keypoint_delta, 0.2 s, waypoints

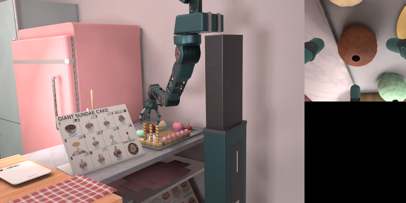R -42 484 2079, -17 98 -2, 9 0 -100, 105, tips 0 -61 153, 52 30 153, -53 31 153. Base. Camera 563, -1 16 99, 100 4 0

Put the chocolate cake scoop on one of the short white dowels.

R500511501501499491498500511t500507500i496498500m504498500 B500500500
